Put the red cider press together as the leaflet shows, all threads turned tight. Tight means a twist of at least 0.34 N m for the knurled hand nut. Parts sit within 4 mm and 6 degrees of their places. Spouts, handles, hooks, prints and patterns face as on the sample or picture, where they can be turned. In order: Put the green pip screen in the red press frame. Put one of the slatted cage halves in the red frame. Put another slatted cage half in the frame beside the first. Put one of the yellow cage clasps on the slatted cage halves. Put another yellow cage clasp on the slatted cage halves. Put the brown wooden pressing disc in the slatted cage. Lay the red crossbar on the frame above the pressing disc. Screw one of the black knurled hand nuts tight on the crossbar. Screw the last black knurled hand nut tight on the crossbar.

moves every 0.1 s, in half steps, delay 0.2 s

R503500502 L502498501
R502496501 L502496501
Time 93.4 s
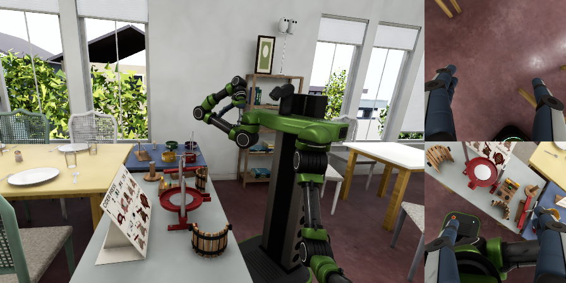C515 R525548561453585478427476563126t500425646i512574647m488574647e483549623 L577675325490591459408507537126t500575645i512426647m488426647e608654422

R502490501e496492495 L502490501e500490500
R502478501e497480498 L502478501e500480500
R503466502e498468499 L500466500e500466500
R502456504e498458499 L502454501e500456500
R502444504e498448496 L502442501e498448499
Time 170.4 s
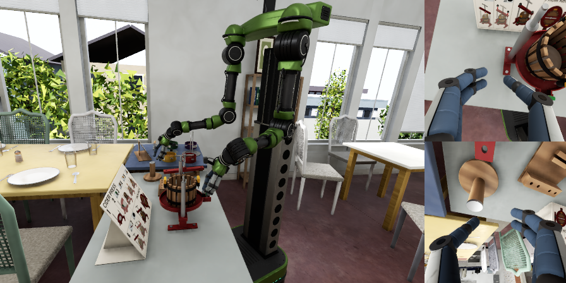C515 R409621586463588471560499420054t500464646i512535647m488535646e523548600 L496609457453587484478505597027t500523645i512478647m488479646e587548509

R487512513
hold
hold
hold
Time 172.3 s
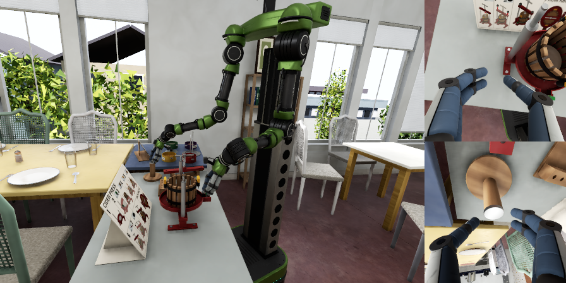C515 R402630592464588468555492417054t500464646i512535647m488535646e511547599 L496609457453587484478506597027t500523645i512478647m488479646e587548509

R503524500
R503512500
hold
hold
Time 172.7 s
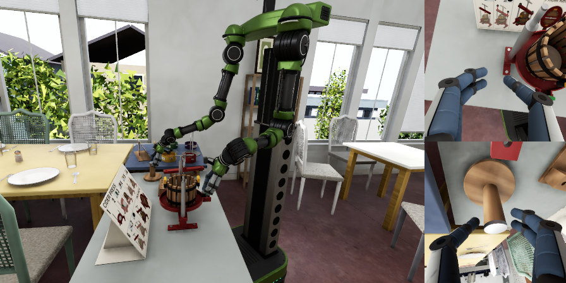C515 R401637591464588468555492417054t500464646i512535647m488535646e507546599 L496609457453587484478506597027t500523645i512478647m488479646e587548509

hold
Rt500504500i500496500m500496500
Rt500505500i500495500m500495500
R502498501t500505500i500495500
Rt500505500i500495500m500495500
Rt500505500i500495500m500495500
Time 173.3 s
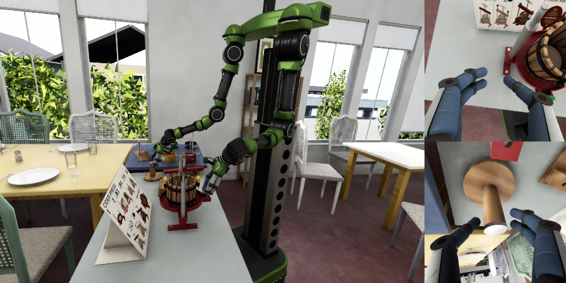C515 R402637591464588468554492417049t500466646i512533647m488533646e507546599 L496609457453587484478506597027t500523645i512478647m488479646e587548509

Rt500505500i500495500
Rt500505500i500495500m500495500
Rt500505500i500495500m500496500
Rt500501500i500495500m500496500
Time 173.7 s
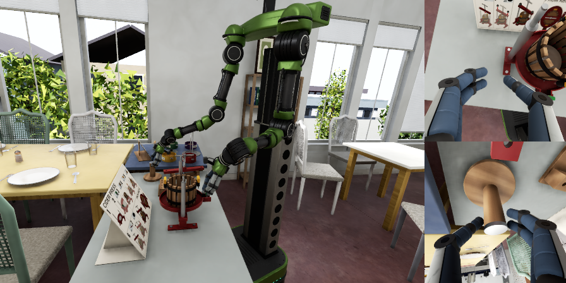C515 R402637591464588468554492416037t500472646i512526647m488527646e507546599 L496609457453587484478506597027t500523645i512478647m488479646e587548509

Rt500499500i500495500m500496500
Ri500500499m500496501
Rt500507498i500497499m500498499
Rt500516495i500491497m500493497
Rt500523491i500485495m500487495
R502496501t500519493m500487496
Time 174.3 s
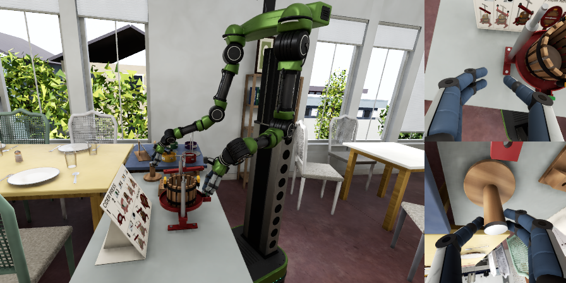C515 R402637591464588468554492417031t500474646i512523646m488522647e507546599 L496609457453587484478506597027t500523645i512478647m488479646e587548509

R502488501
R503476500
R500464500
R503460500t500514496i500487497m500489497
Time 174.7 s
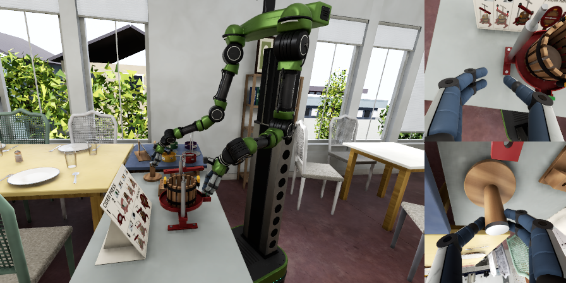C515 R402637592464588468554492416029t500477644i512523646m488523646e508546599 L496609457453587484478506597027t500523645i512478647m488479646e587548509

R503466500t500515495i500487496
Rt500517495i500485496m500487496
Rt500519493i500483494m500485495
Rt500520493i500482494m500484495
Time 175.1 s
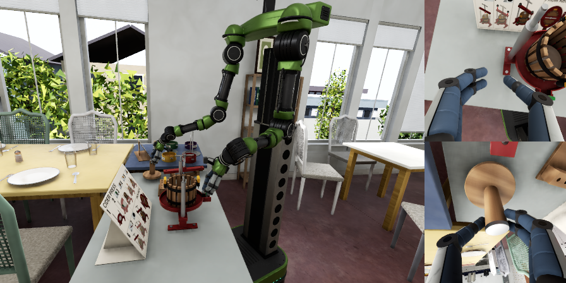C515 R402632591464588468554492416029t500477645i512523646m488523646e510547599 L496609457453587484478506597027t500523645i512478647m488479646e587548509

hold
hold
R509486485499498502500
R518474463499496502500
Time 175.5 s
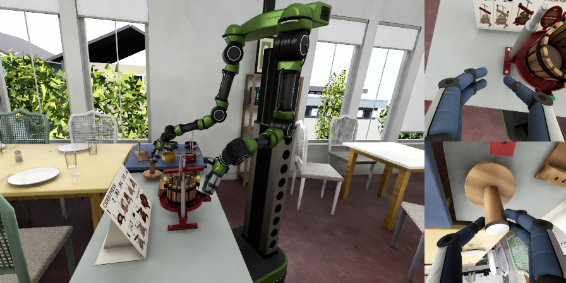C515 R402631591464588468554492416028t500477645i512523646m488522646e511547599 L496609457453587484478506597027t500523645i512478647m488479646e587548509

R534456433498494503500
R546444412498492503500
R555434396496490505500
R562430391495488504500
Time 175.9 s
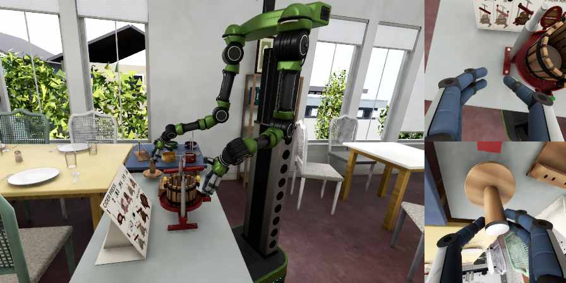C515 R405626583464587467557492418028t500477645i512523646m488522646e517547599 L496609457453587484478506597027t500523645i512478647m488479646e587548509

R566428389496488502500
R566428389496488502500
R564428388496488502500
R564428388495488504500
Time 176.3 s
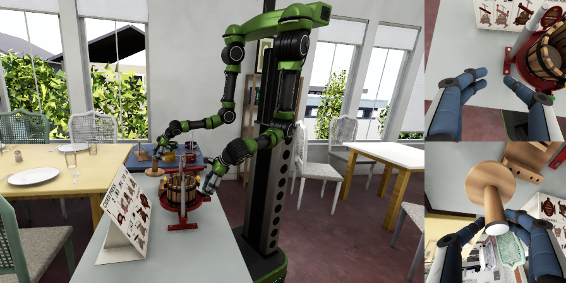C515 R415615565464586463562492422028t500477645i512523646m488522646e526548600 L496609457453587484478506597027t500523645i512478647m488479646e587548509

R566428389495488504500
R566428389495488504500
R566428389496488502500
R566430389496488502500
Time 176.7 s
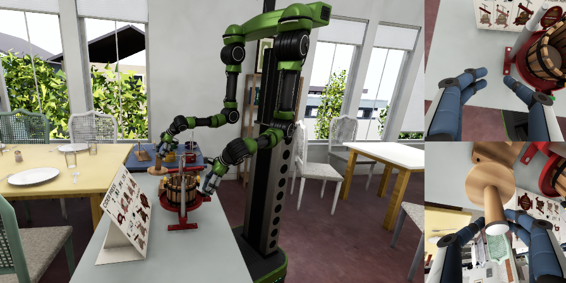C515 R425604547465584459567492426028t500477645i512523646m488522646e530548602 L496609457453587484478506597027t500523645i512478647m488479646e587548509

R566430386496488502500
R567432388496488502500
R571436388497488500500
R577442390500486500500
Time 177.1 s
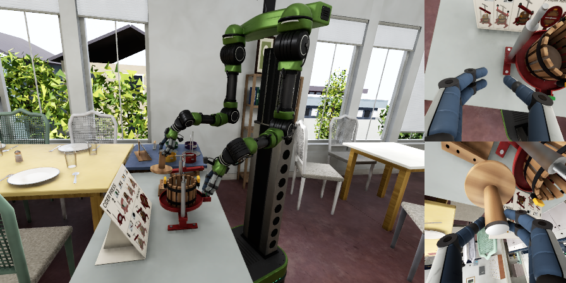C515 R434594531466584457571492430028t500477645i512523646m488522646e529548602 L496609457453587484478506597027t500523645i512478647m488479646e587548509

R586452392502486497500
R594462396506488495500
R600480400510488490500
R600494408511488489500
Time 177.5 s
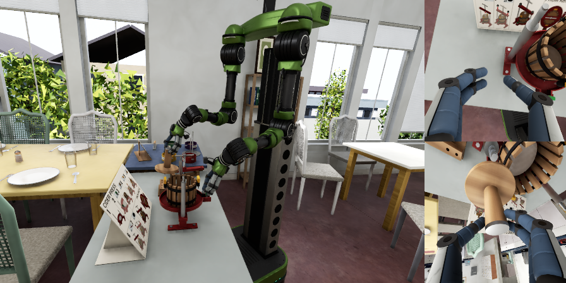C515 R448585512470584455576492435028t500477645i512523646m488522646e525548597 L496609457453587484478506597027t500523645i512478647m488479646e587548509

R586510425511488489500
R569520444510492490500
R543524468
R522522484
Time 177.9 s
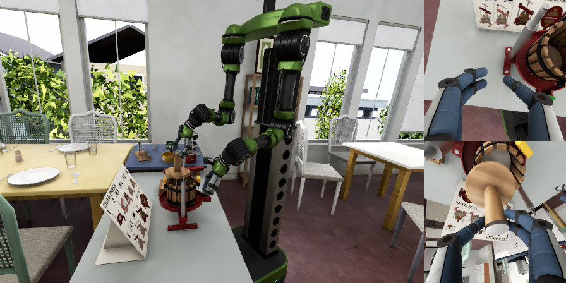C515 R461585499477588459579492439028t500477645i512523646m488522646e523547591 L496609457453587484478505597027t500523645i512478647m488479646e587548509

R508514496501498498500
hold
hold
hold
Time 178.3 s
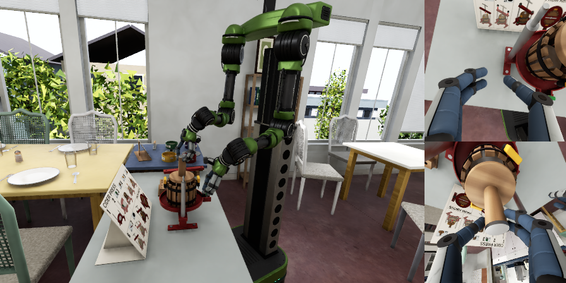C515 R465589496479589461579492440028t500477645i512523646m488522646e522547588 L496609457453587484478505597027t500523645i512478647m488479646e587548509

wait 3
R502496504
hold
hold
R502498504
hold
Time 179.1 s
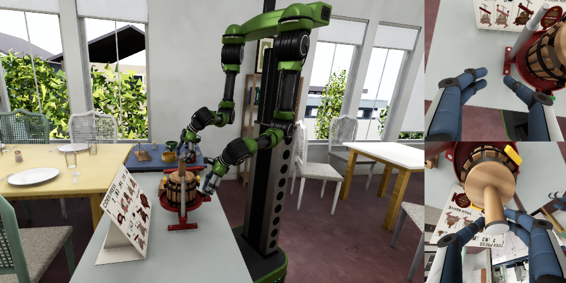C515 R465589496479590461580492440028t500477645i512523646m488522646e522547588 L496609457453587484478505597027t500523645i512478647m488479646e587548509

hold
R500502503498500499500t500519494m500484494
R500508503
R500516503500500497500
R502522504
R502532504
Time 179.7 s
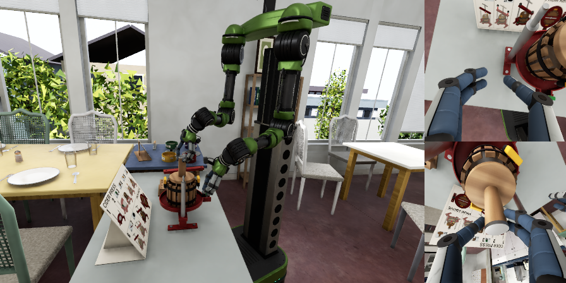C515 R465590497480589460579491440028t500476645i512523646m488522646e522547588 L496609457453587484478505597027t500523645i512478647m488479646e587548509

R502542501
R502556501
R502568501
R502576504
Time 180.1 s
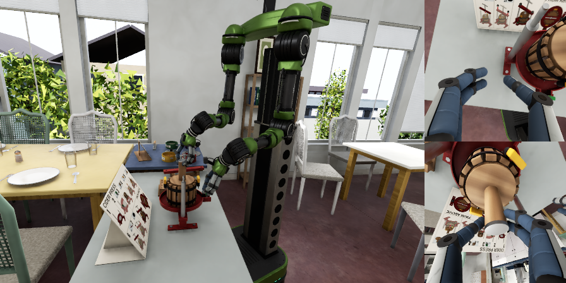C515 R465597497481590460579491440028t500476645i512522646m488522646e522547588 L496609457453587484478505597027t500523645i512478647m488479646e587548509

R502580504
R502578504
R500572503
R502556501
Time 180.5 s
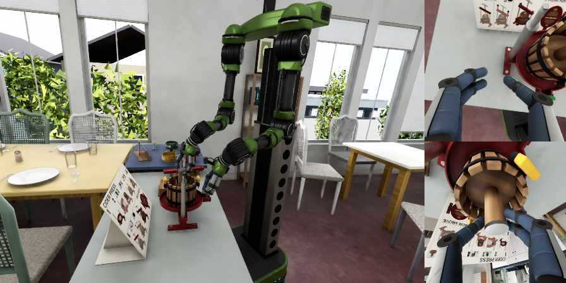C515 R465608497481590460579491440028t500476645i512522646m488522646e522547588 L496609457453587484478505597027t500523645i512478647m488479646e587548509

R502538501
hold
hold
hold
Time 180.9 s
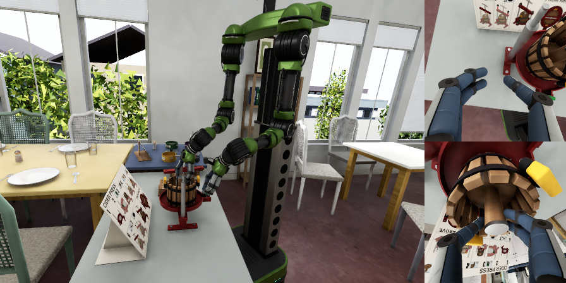C515 R465617497481590460579491440028t500476645i512522646m488522646e522547586 L496609457453587484478505597027t500523645i512478647m488479646e587548509

R502500504
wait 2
Rt500510497i500491497m500492497
Rt500499500i500499500m500499500
Rt500498500i500501500m500501500
Rt500497500i500502500m500502500
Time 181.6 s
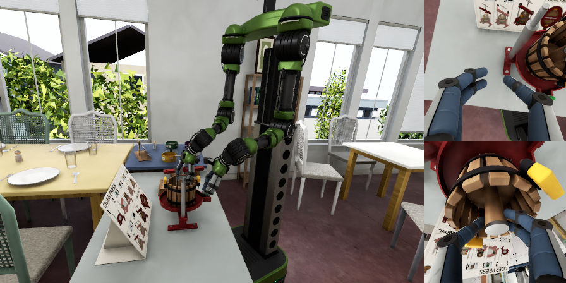C515 R465618497481590460579491440029t500476645i512523646m488522646e521547586 L496609457453587484478505597027t500523645i512478647m488479646e587548509

Rt500497500i500504500m500503500
Rt500492500i500509500m500508500
Rt500491500i500510500m500511500
Rm500509500
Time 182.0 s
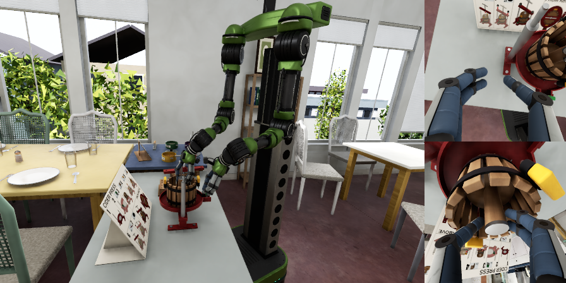C515 R465618497481590460579491440036t500473645i512526647m488525646e522547586 L496609457453587484478505597027t500523645i512478647m488479646e587548509

hold
hold
hold
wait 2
R502496501
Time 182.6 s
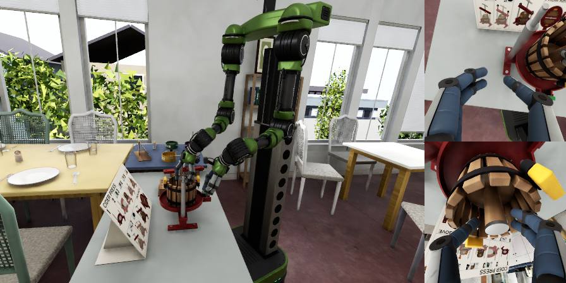C515 R465618497481590460579491440053t500464645i512535647m488535646e522547586 L496609457453587484478505597027t500523645i512478647m488479646e587548509

R502486501
R502470501
R501450506
R497428510
R492416529502504504500
